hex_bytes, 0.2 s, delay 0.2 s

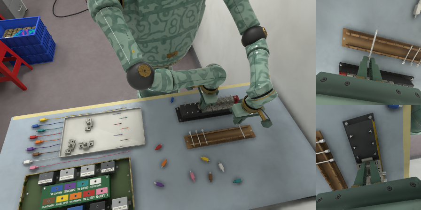R 212 707 449, 0 100 -1, -17 1 99, 11. L 346 680 347, 1 100 0, -98 1 -17, 8. Base. Camera 769, 0 84 54, 100 0 0

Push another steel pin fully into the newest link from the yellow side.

800800800800800800A2D800800800800800800FFF800800800
